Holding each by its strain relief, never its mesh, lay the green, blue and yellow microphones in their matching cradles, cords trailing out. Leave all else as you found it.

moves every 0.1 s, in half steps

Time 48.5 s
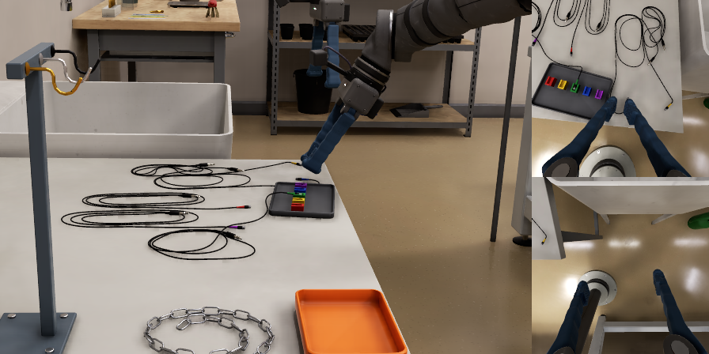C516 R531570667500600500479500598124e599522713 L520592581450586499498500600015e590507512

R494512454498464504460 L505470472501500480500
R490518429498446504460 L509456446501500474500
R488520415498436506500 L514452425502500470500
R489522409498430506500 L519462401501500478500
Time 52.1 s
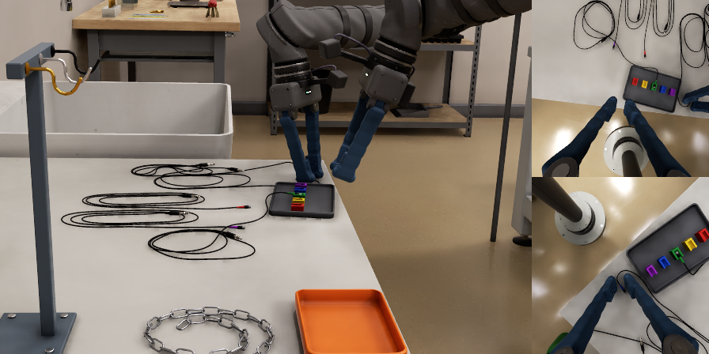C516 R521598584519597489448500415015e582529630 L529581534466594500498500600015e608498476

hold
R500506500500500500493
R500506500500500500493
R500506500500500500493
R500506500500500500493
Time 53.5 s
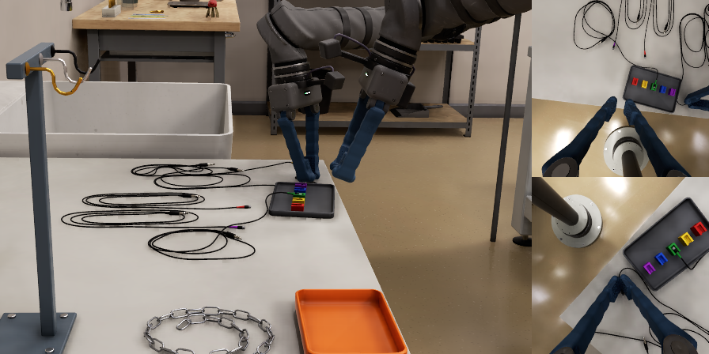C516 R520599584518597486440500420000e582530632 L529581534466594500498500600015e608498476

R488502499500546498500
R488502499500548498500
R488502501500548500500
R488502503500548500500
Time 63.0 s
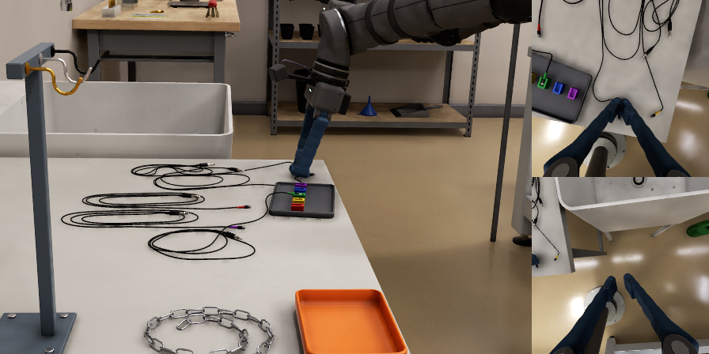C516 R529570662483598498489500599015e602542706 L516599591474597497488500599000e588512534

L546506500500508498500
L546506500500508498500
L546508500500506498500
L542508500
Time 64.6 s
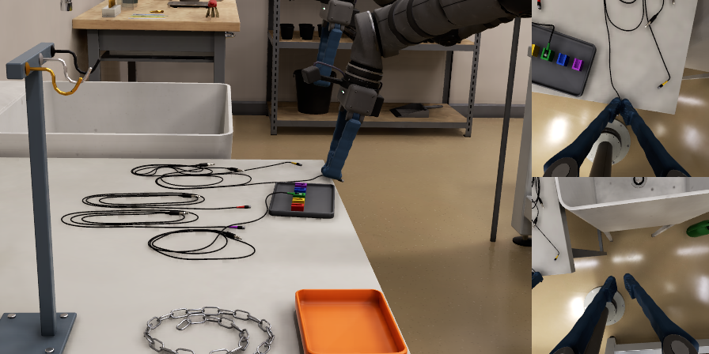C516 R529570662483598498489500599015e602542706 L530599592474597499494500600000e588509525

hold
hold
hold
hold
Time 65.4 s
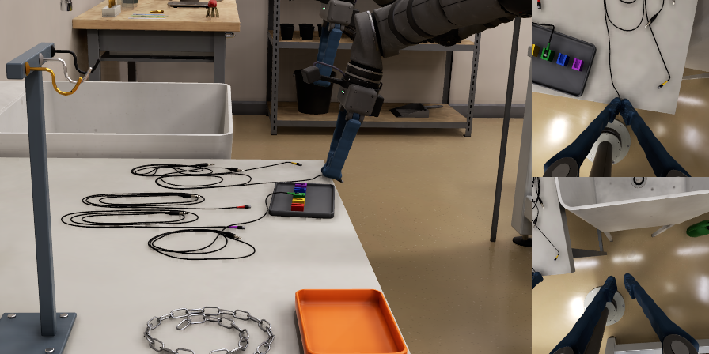C516 R529570662483598498489500599015e602542706 L530599592474597498494500600000e588509525

hold
hold
hold
hold
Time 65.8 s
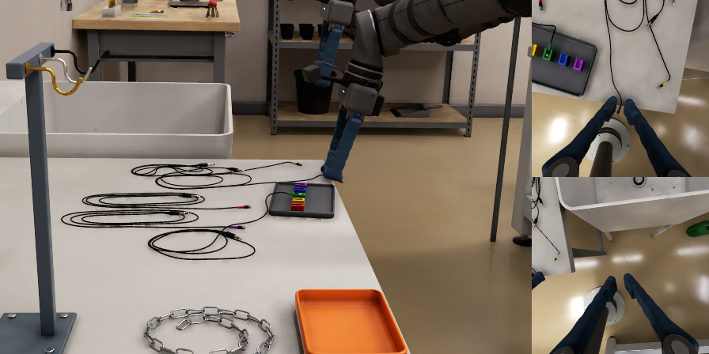C516 R529570662483598498489500599015e602542706 L530599591474597498494500600014e588508525

hold
L500498500500500496500
L502488500501500490500
L506486500501500480500
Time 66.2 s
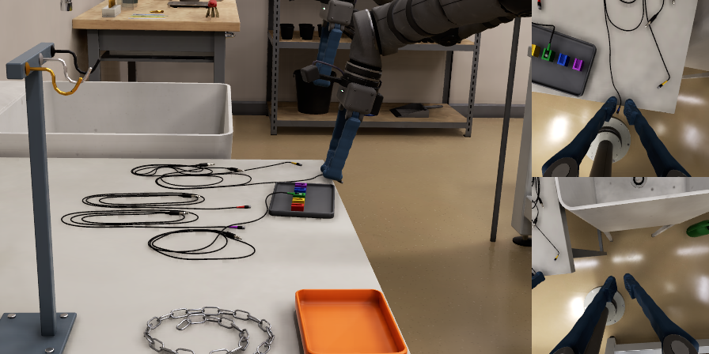C516 R529570662483598498489500599015e602542706 L530599592475597499494500600015e588508525

L510488501502500470500
L514496503502500464500
L514500503502500460500
L514500501502500460500
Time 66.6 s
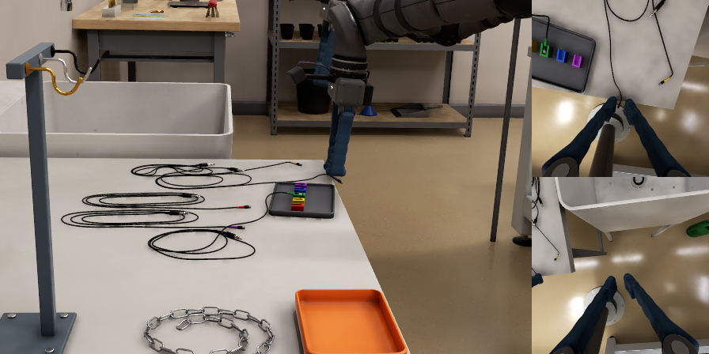C516 R529570662483598498489500599015e602542706 L532597592494600499494500600015e588510530

L514500503502500458500
L516502503502500458500
L514500503504500460500
L514502503504500468500
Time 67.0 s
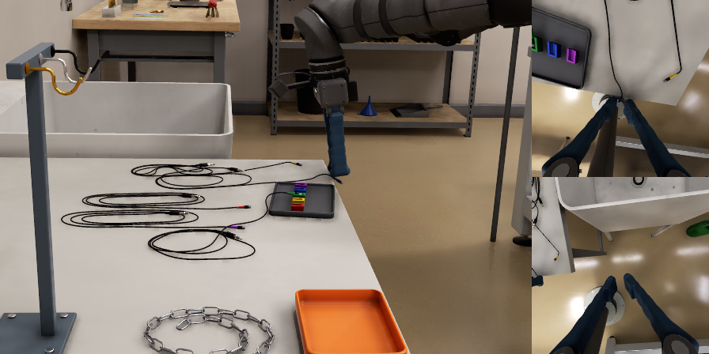C516 R529570662483598498489500599015e602542706 L534597592518598501494500600015e589515543

hold
hold
hold
L500500498
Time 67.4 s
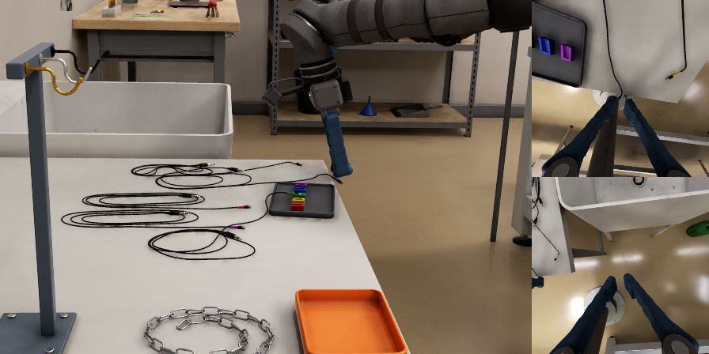C516 R529570662483598498489500599015e602542706 L536597592526597502494500600015e590517551

hold
hold
L498508498497504512500
L498518498499506522500
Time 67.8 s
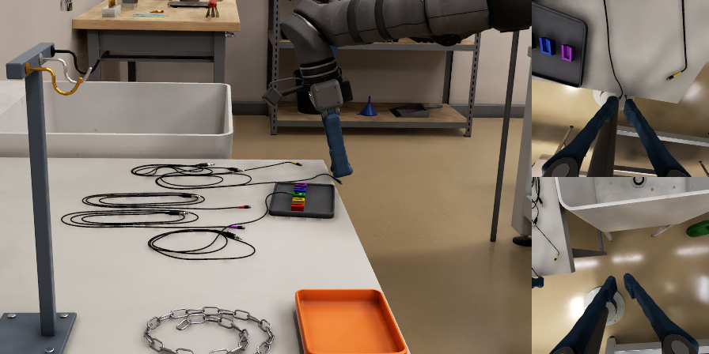C516 R529570662483598498489500599015e602542706 L535597592525597501494500600015e590517550

L500524496498508530500
L500524496500508532500
L502518500501506524500
hold
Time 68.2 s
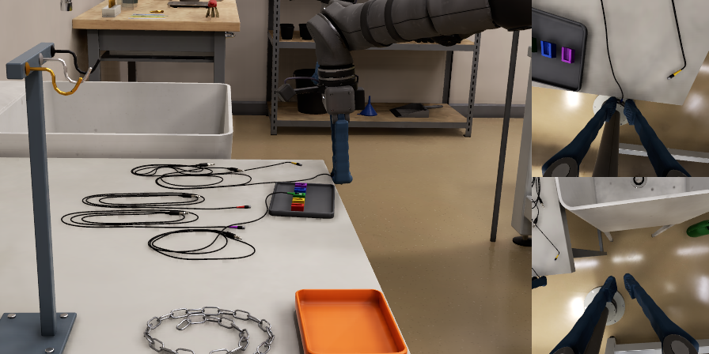C516 R529570662483598498489500599015e602542706 L535601591508600499498501600015e588515536

hold
hold
hold
L500500500500500500485
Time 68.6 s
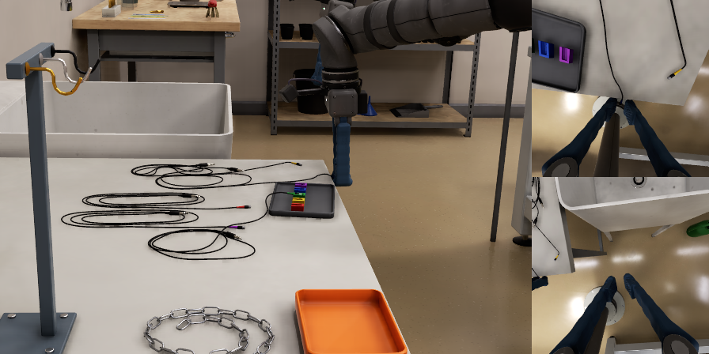C516 R529570662483598498489500599015e602542706 L535602592506600500499500600015e588515534

hold
hold
hold
hold
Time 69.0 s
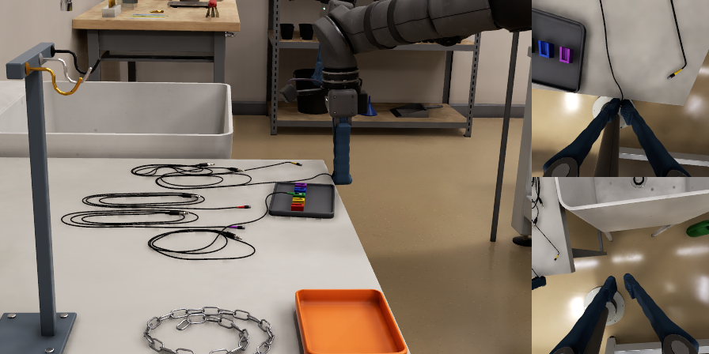C516 R529570662483598498489500599015e602542706 L535602591506600500499500600003e588515534

hold
hold
hold
L500482500500500506500e497478486
L496466500501500512500e495462472
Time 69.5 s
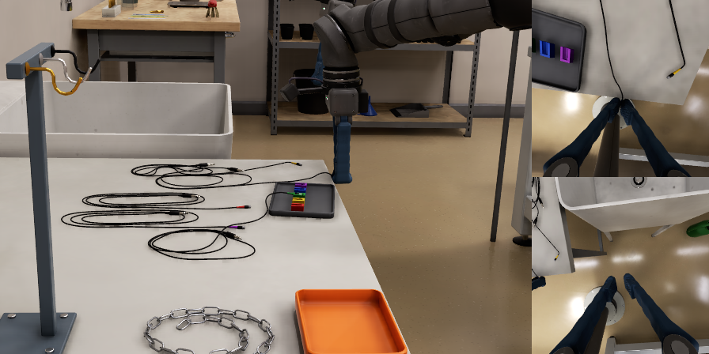C516 R529570662483598498489500599015e602542706 L535600592504600500499500600002e588514534

L472452497501502522500
L444452493500504530500
L414458492500506536500
L392466488500508540500
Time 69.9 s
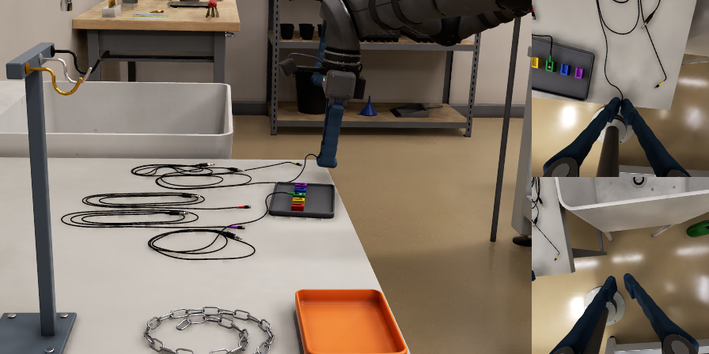C516 R529570662483598498489500599015e602542706 L526593591488599500501500600002e587508530

L381470484502510540500
L381474478502510540500
L388478458502508534500
L403484435503506528500
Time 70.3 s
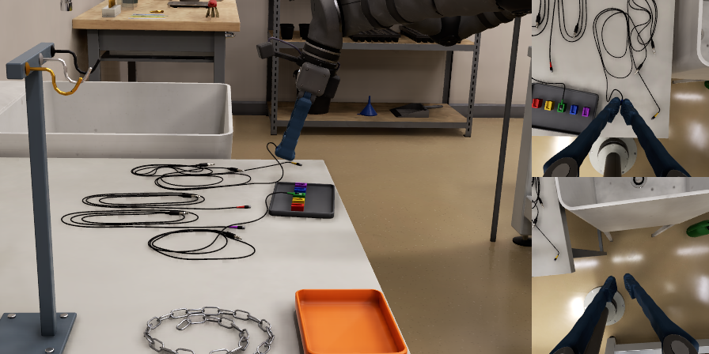C516 R529570662483598498489500599015e602542706 L507589586468595502506500600002e587508530

L427490410501504516500
L457496398500502504500e505500446
L497502402499500488500e507496450
L534506418497500474500e506492456
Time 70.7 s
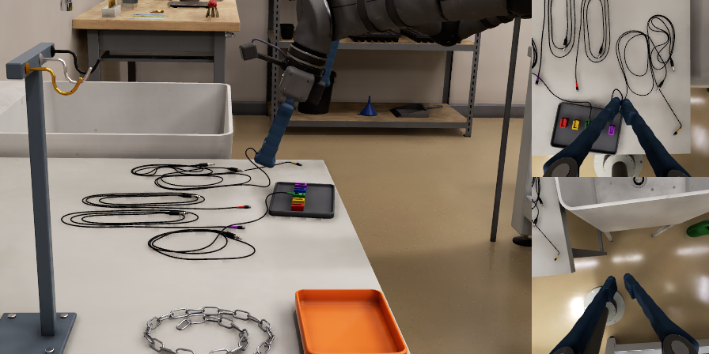C516 R529570662483598498489500599015e602542706 L501588570467594503507500600002e588509522

L563506439498500466500
L578506458496500462500
L580506470496500462500
L571506480498500466500
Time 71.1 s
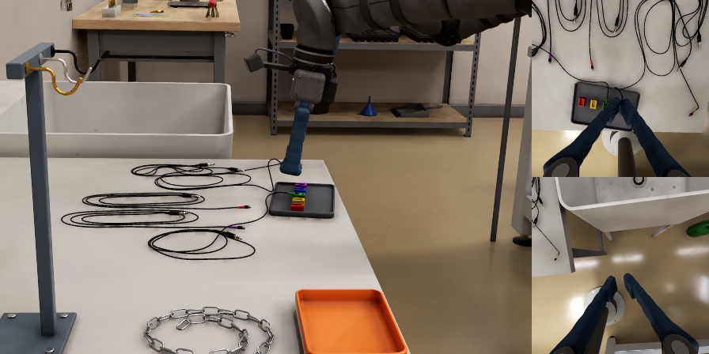C516 R529570662483598498489500599015e602542706 L513589563486599501507500600002e589508516

L549504488497500476500
L528502493499500486500
hold
L504500500
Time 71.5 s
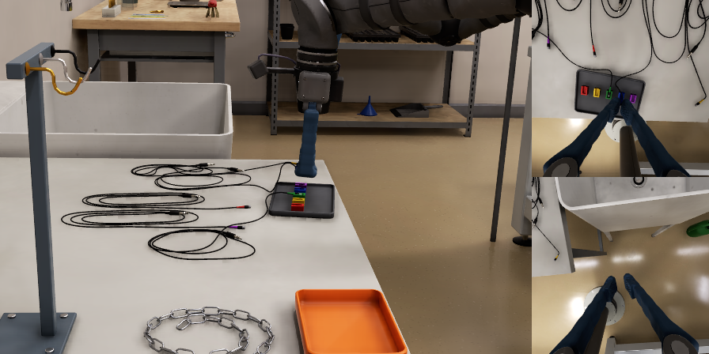C516 R529570662483598498489500599015e602542706 L518590562494600500507500600002e589508516

hold
hold
L496516500498502492500
L494530500499502486500
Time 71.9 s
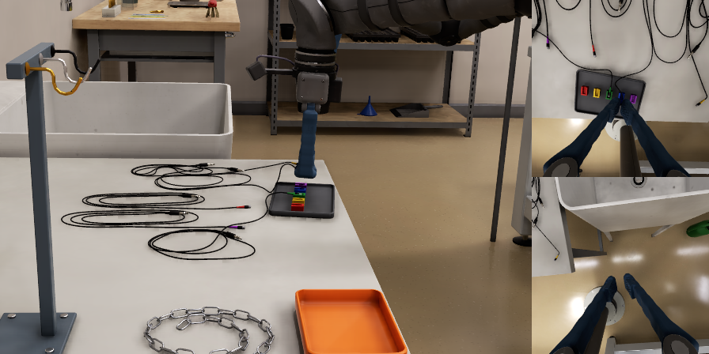C516 R529570662483598498489500599015e602542706 L517591562497600500508500600002e589508517

L494536502499502486500
L498530502
hold
L500508500
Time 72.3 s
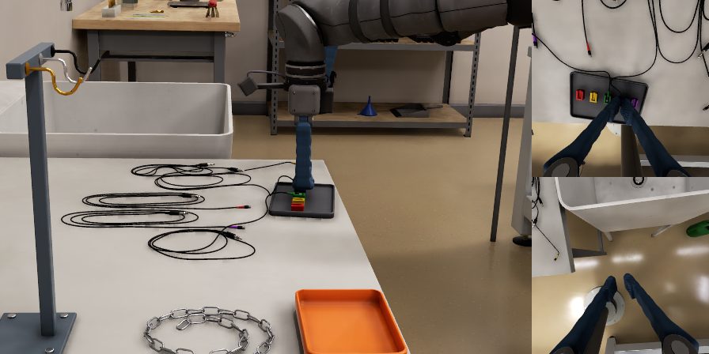C516 R529570662483598498489500599015e602542706 L517595562502600500508500600002e588513525

hold
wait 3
L498502500
L498502502500500500510
L498502502500500500507
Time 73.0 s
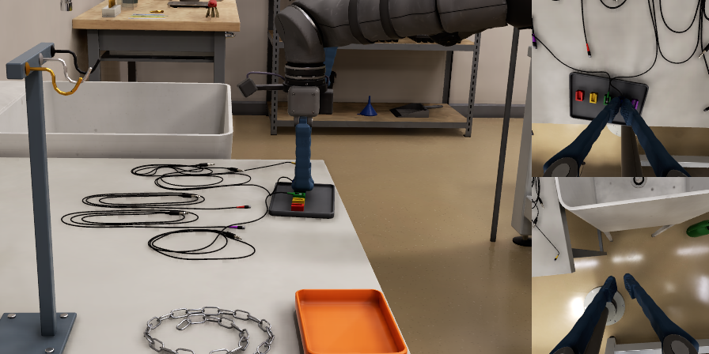C516 R529570662483598498489500599015e602542706 L517596562502600500508500600002e588513525

hold
hold
hold
hold
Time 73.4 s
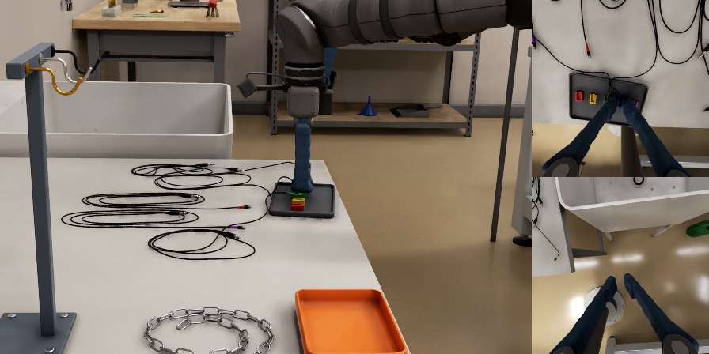C516 R529570662483598498489500599015e602542706 L516596562502600500508500600013e588513526

L498498500
L496488500501500510500
L494478500501500520500
L490474499502500530500
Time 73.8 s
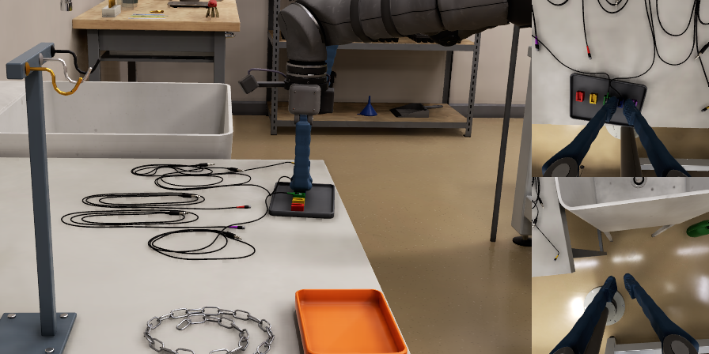C516 R529570662483598498489500599015e602542706 L516594562497600500508501600013e589512522

L488480501504500534500
L484486501504500536500e514476429
L482490501504500538500
L480490503504500538500
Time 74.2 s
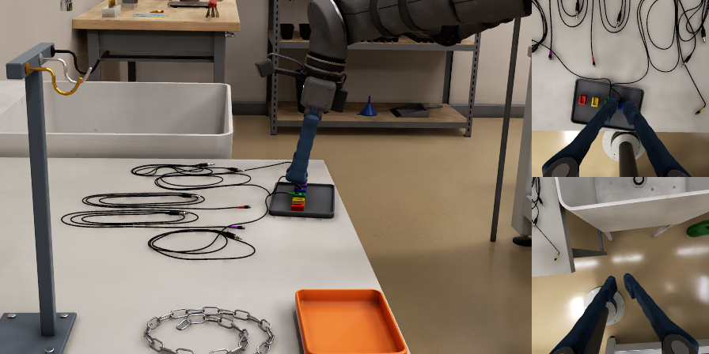C516 R529570662483598498489500599015e602542706 L513591562477597501508501600013e591508510

L480492503504500540500
L482492503504500540500
L484492503504502538500
L488494503505502526500
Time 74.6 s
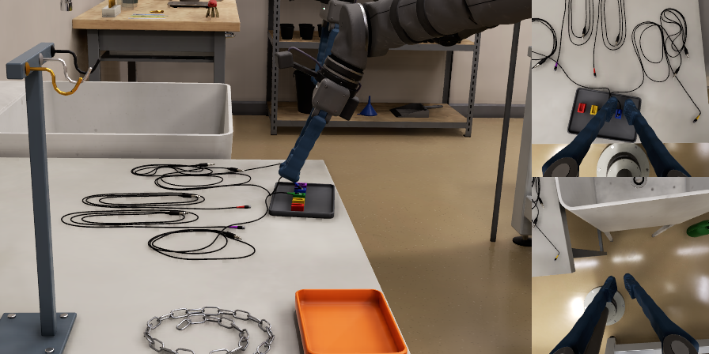C516 R529570662483598498489500599015e602542706 L510590563456590503508501600013e593507502

hold
L498500500502500506500
hold
hold
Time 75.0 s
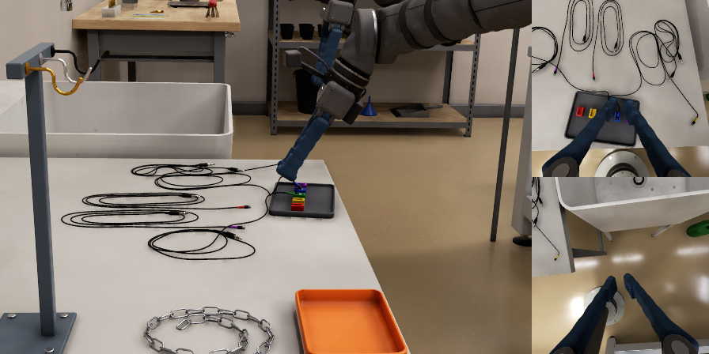C516 R529570662483598498489500599015e602542706 L509590563450586504508500600013e594508500

hold
L500500500501502512500
L500500500503504524500
L502502500502506534500
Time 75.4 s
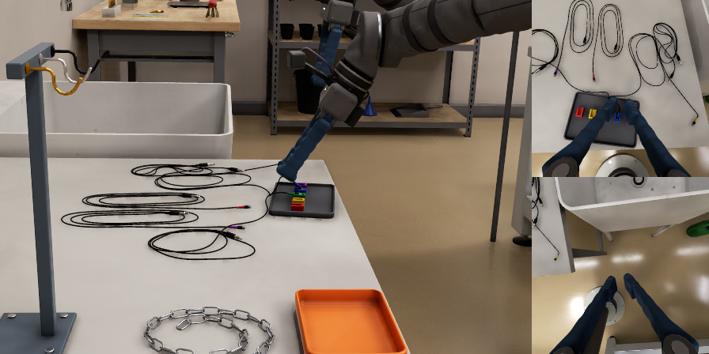C516 R529570662483598498489500599015e602542706 L509590563446584505509500600013e595509498

L502502502504506538500
L504502502504506540500e524540463
L504502502506506540500
L506506502506504540500
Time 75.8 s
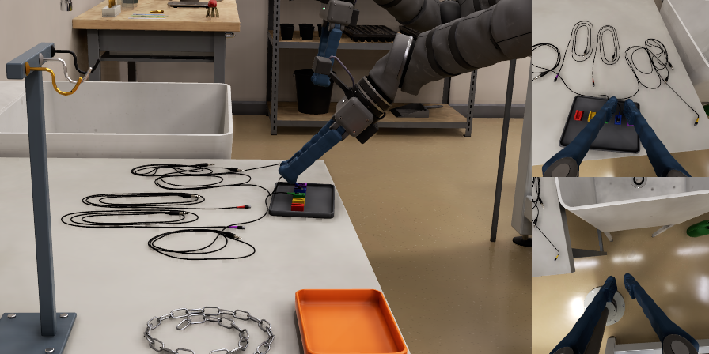C516 R529570662483598498489500599015e602542706 L510590563429570508512500599013e599515492

L506508502506502538500
L504506500505502528500
hold
L500500500
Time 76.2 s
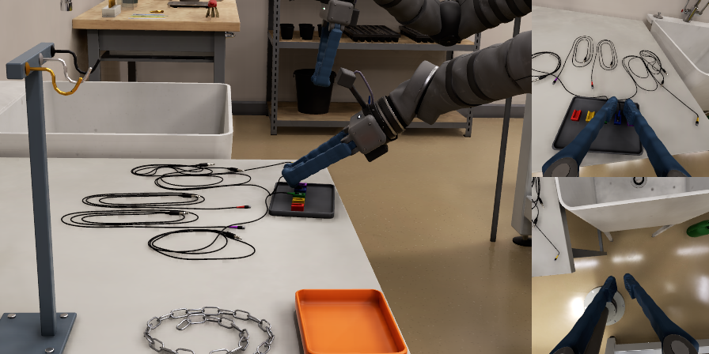C516 R529570662483598498489500599015e602542706 L510591563418557511513500599013e603523489

hold
hold
hold
L496500500
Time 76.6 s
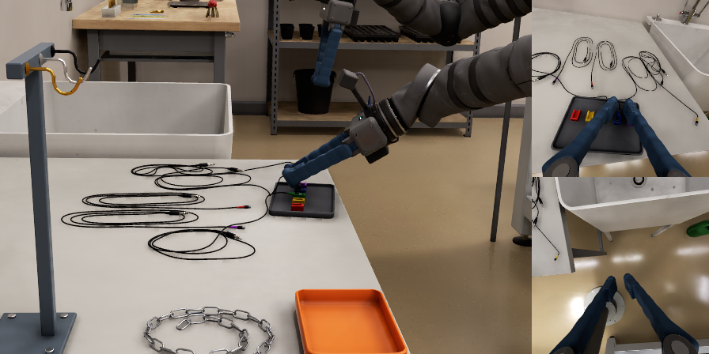C516 R529570662483598498489500599015e602542706 L511591563418556511514500599013e603524488

L494502502
hold
hold
hold
hold
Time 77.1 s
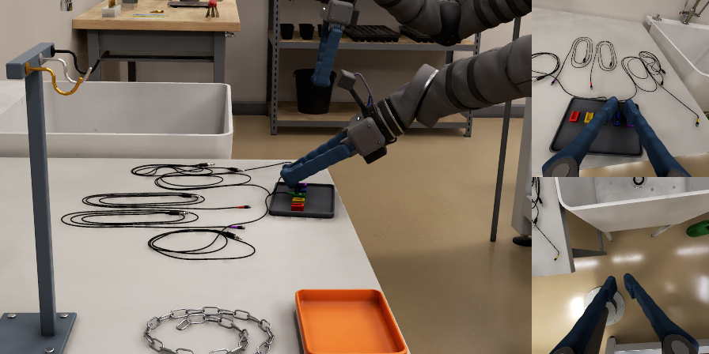C516 R529570662483598498489500599015e602542706 L510592563418556512514500599013e603524489

L500500498500500500487
hold
hold
L500500500
hold
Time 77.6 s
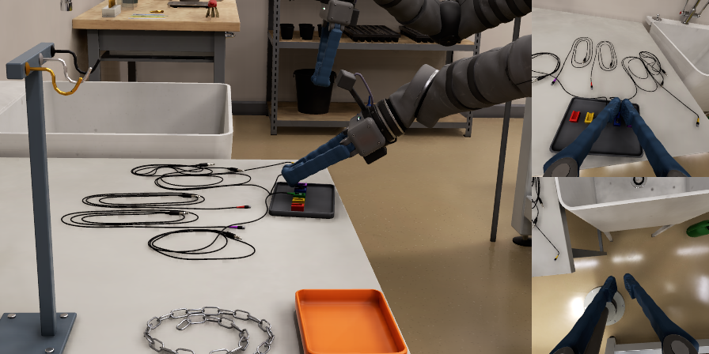C516 R529570662483598498489500599015e602542706 L510592563418556512514500599001e603524489

hold
hold
hold
hold
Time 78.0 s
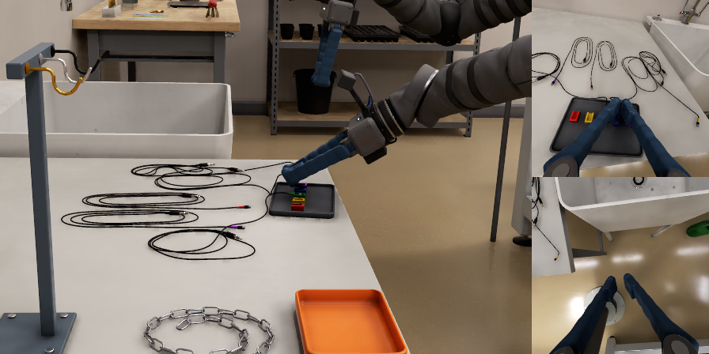C516 R529570662483598498489500599015e602542706 L510592563418556512514500599001e603524489

hold
hold
hold
hold
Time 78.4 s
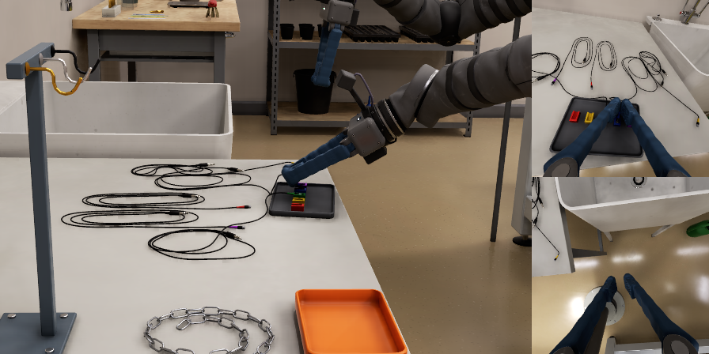C516 R529570662483598498489500599015e602542706 L510592563418556512514500599001e603524489

hold
hold
hold
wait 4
L498502500497498486500
